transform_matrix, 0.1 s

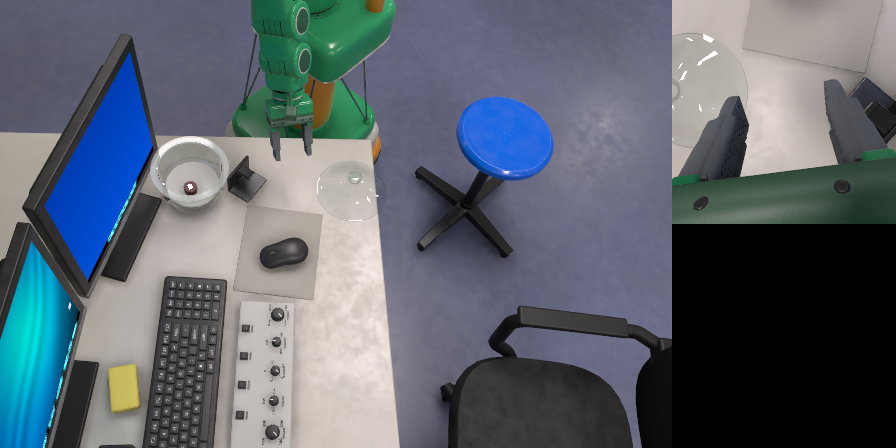R 447 328 157, 26 40 -88, 85 -52 1, 60. Camera 1081 852 1365, -41 -24 -88, -67 74 11
matrix: 0.455 0.852 0.258 0.447 0.753 -0.523 0.400 0.328 0.475 0.012 -0.880 0.157; gripper: 0.060

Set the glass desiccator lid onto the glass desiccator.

matrix: 0.382 0.901 0.208 0.399 0.796 -0.435 0.421 0.359 0.469 0.005 -0.883 0.155; gripper: 0.062
